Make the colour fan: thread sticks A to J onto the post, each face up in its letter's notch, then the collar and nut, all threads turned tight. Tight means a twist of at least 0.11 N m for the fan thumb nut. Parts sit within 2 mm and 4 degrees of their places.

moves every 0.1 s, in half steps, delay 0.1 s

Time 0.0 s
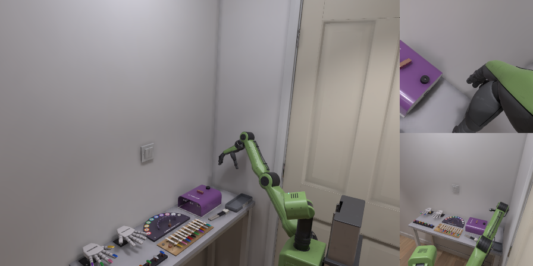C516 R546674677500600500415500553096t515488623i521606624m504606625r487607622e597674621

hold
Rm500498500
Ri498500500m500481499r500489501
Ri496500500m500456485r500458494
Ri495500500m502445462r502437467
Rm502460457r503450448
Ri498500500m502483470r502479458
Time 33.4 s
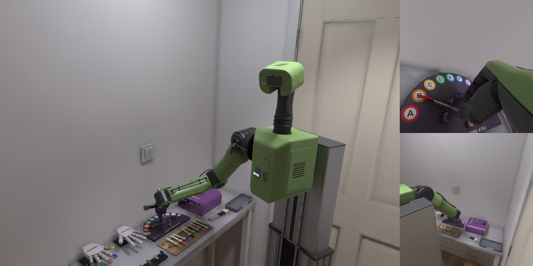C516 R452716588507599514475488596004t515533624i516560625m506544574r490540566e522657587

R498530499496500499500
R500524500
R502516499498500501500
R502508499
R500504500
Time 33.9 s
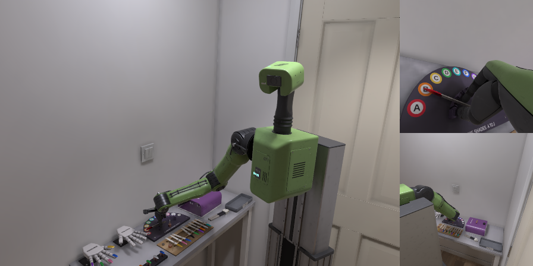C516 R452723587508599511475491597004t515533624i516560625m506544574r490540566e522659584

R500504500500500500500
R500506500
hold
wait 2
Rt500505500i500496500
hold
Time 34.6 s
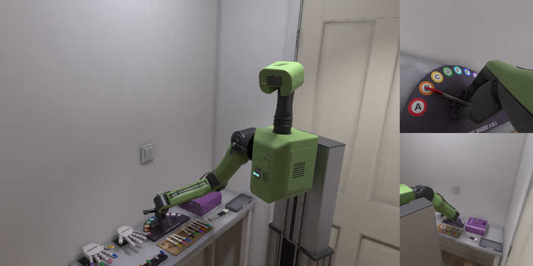C516 R452724588508599510475492597004t515533624i516560625m506544574r490540566e522659584

Ri500496500
Rt500504500i501495500
Rt500504500
Rt500504500i501495500
Rt500501500i500498500
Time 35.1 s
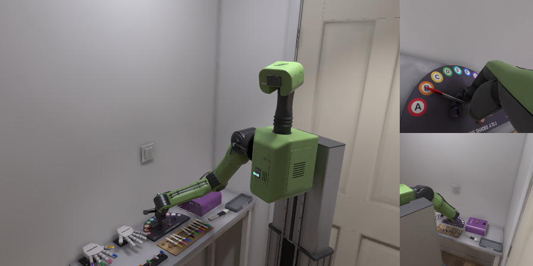C516 R452724588508599510475492597000t515539624i517554626m506544574r490540566e522659584

Rt500502499i500496499m500499499r500500498
Ri500496498m500499497r500500497
Rt501507498i501496499
Rt501507498m500500497r500501498
Rr500501498
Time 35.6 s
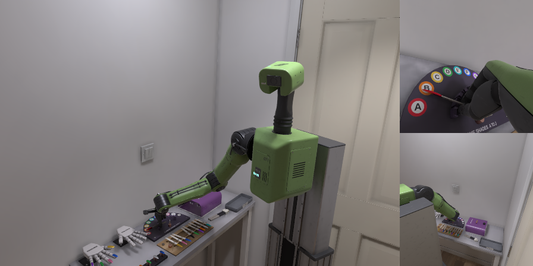C516 R452724588508599511475492597000t515538625i517550625m506543571r490540563e522659584

Ri500497499
hold
hold
Rt500503499i500498499
Rt501500500i501500500
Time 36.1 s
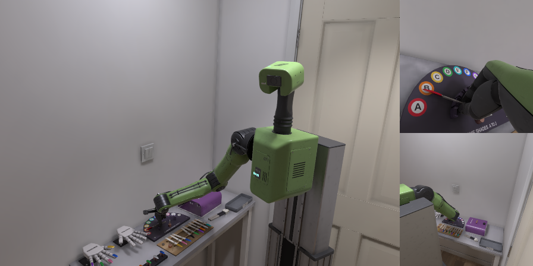C516 R452724588508599511475492597000t515540624i517551626m506543570r490541562e522659584

Rt500499500i500502500
Rt500498500i499504501
Rt500497500i499506501
Rt500494499i498515501m500500501r500500501
Ri499511500m500500503r500499503
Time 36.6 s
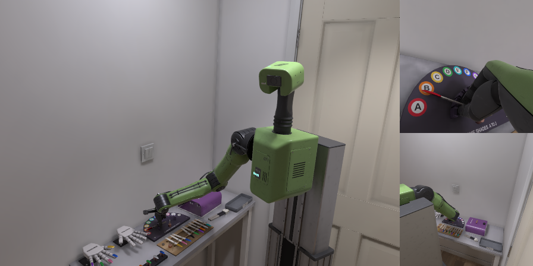C516 R452724588508599511475492597000t515536625i517552626m506543570r490541562e522659584

Rt500498500i499505499m500500503r500499503
Rr500499503
Rm500500502
Rt500501500r500500501
hold
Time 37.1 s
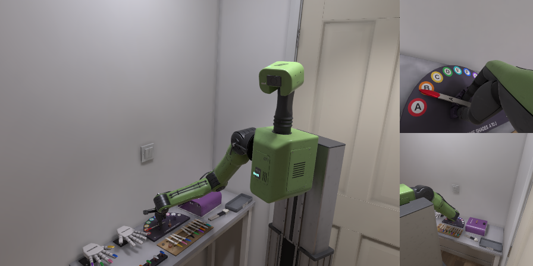C516 R452724588508599510475492597005t515532625i515561626m506543574r490540566e522659584

R499496498
R499488498502500499500
R499482498
R500478500504500501500
R502478499
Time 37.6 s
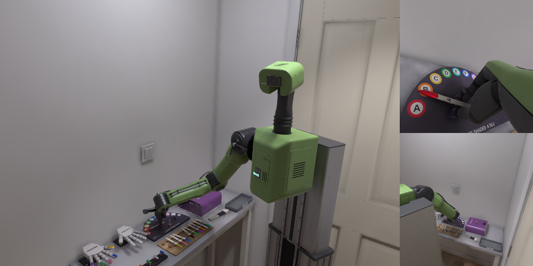C516 R452721587509599511475491596004t515533625i515561626m506543574r490540566e521659584

R502480499
R500486500502500499500
R500492500
hold
hold
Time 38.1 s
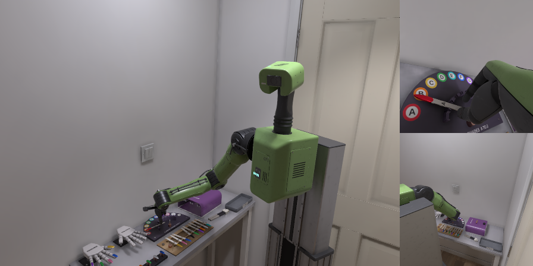C516 R452717588508599514475489596004t515533625i515561626m506543574r490540566e521657586

R500500500
R500494500
R499486498502500501500
R500484500
R500490500
hold
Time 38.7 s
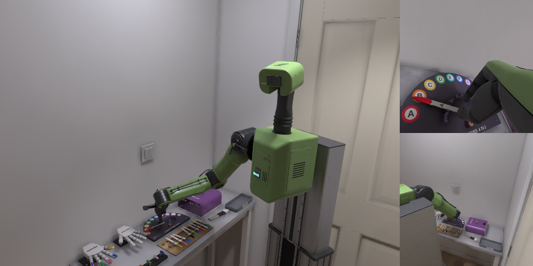C516 R452715587508599515475488596004t515533625i515561626m506543574r490540566e521657587

hold
hold
R500512500
R501524502498498499500
R502532501496498499500
R501532502496500499500
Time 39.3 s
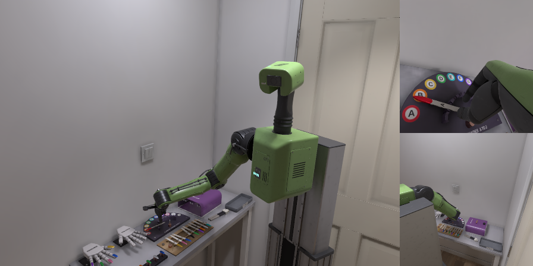C516 R452718588508599514475489596004t515533625i515561626m506543574r490540566e522658586

R500526500
R499516498498500501500
R502508499
R500504500
R500504500500500500500
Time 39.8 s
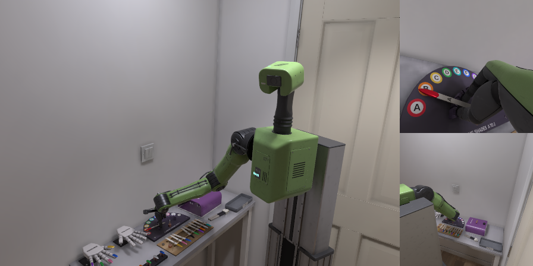C516 R452723588508599511475491596004t515533625i515561626m506543574r490540566e522659584

R499506498
R500504500500500500500
hold
hold
Rt500506500i501494500
hold
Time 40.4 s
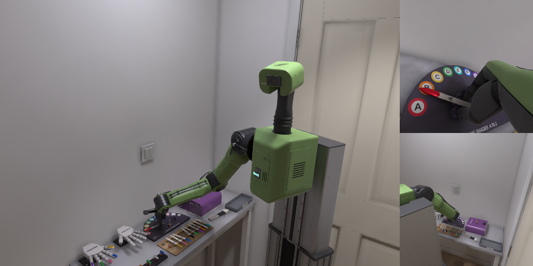C516 R452724588508599511475492596004t515533625i515561626m506543574r490540566e522659584

Rt500505500i501493500
Rt500505500i501494500
Rt500505500
Rt501505498i501494498m500500499
Rm500500497r500501498
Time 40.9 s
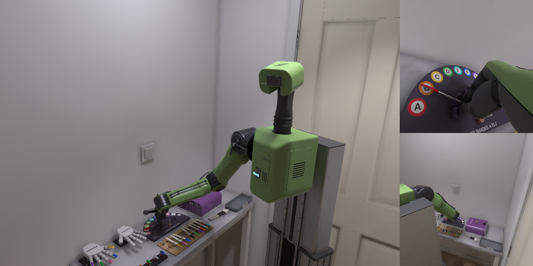C516 R452724588509599511475492596000t515540625i517552626m506543574r490540566e522659584

Rr500500497
Ri500499500m500500497r500500497
Rr500500498
hold
hold
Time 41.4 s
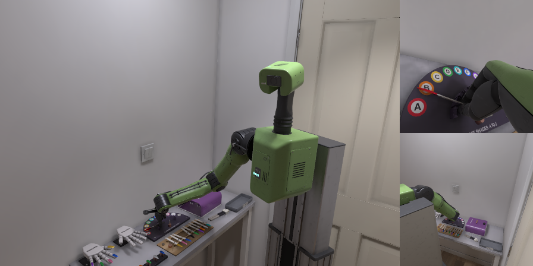C516 R452724588509599511475492596000t515539624i517550625m506543570r490540562e522659584

hold
Rt500502500i500499500
Rt500499500i500499500
Rt500498500i500501500
Rt500497500i500502500
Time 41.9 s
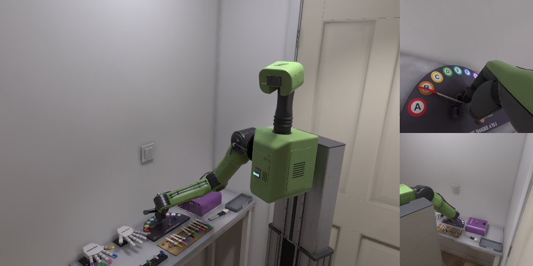C516 R452724588509599511475492596000t515539624i517552626m506543570r490541562e522659584

Rt500497500i499505501
Rt500494499i498512500m500500501r500500501
Rt500494500i498513500m500500503r500500502
Rt500498500i499507499r500500503
Rt500501500m500500502
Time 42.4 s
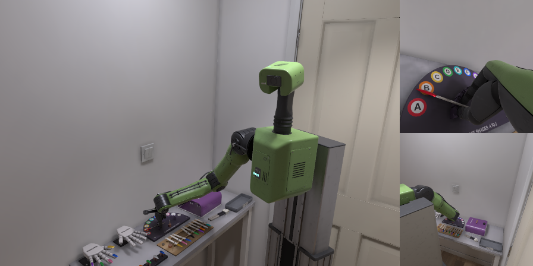C516 R452724588509599511475492596004t515532624i516558625m506543571r490541563e522659584

Rt500502500m500500501r500500502
hold
Rm500500501
R501496498
R501488498
R500482500502500501500
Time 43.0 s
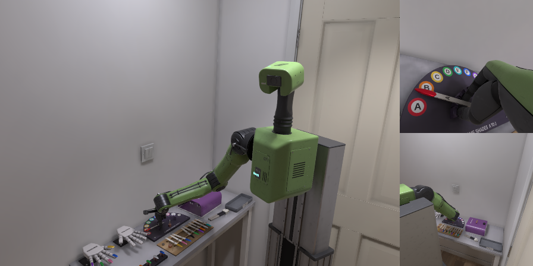C516 R452723588509599511475491596004t515533624i515561625m507543574r490541566e522659584

R500478500504500501500
R500478500
R499480498
R500486500502500501500
R500492500
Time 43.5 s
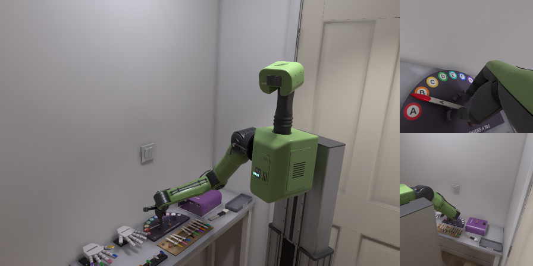C516 R452718588508599513475489596004t515533624i515561625m507543574r490541566e522658586

hold
hold
hold
R500490500502500499500
R502482499
R502486499502500499500
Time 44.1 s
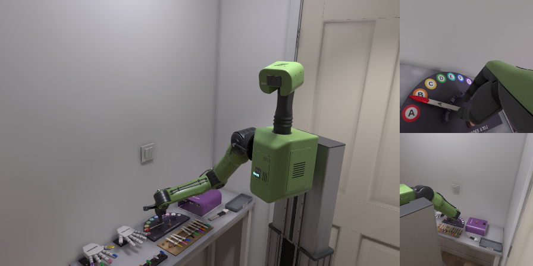C516 R452716588508599514475488596004t515533624i515561625m507543574r490541566e521657586

hold
hold
hold
R498512501498500501500
R498522501496500501500
R500530500496500499500
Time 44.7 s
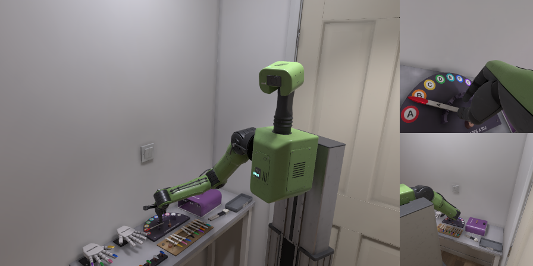C516 R452717588508599514475488596004t515533624i515561625m507543574r490541566e521657587

R500532500496500499500
R500526500
R500516500498500501500
hold
R500504500
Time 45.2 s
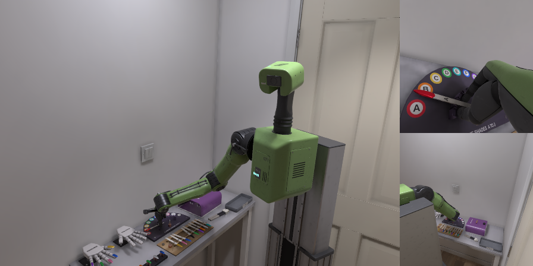C516 R452723588508599511475491596004t515533624i515561625m507543574r490541566e522659584

R500504500500500500500
R502506499
hold
hold
hold
Rt500504500i500496500
